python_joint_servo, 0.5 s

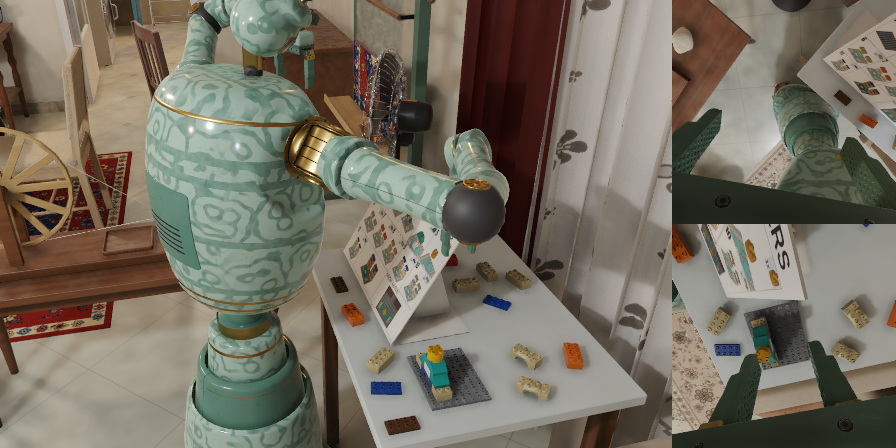R joints 62 94 -59 140 -124 103 -47, 315 -368 270, 0 0 -100, 88 -48 0, 45. L joints 131 54 -84 124 -105 133 -154, 351 221 488, 1 1 -100, 1 -100 -1, 110. Torso joints 333. Base. Camera -568 -1041 932, 56 67 -49, 76 -64 -1
right.servo_j([1.090, 1.646, -1.032, 2.437, -2.163, 1.796, -0.829])
right.gripper.move(0.045)
left.servo_j([2.285, 0.947, -1.473, 2.164, -1.829, 2.324, -2.680])
left.gripper.move(0.110)
torso.move(0.333)
base.move(0.000, 0.000, 0.000)

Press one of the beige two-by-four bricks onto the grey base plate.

right.servo_j([1.323, 1.147, -0.988, 2.326, -2.399, 2.344, -0.820])
left.servo_j([2.285, 0.949, -1.473, 2.165, -1.828, 2.324, -2.681])
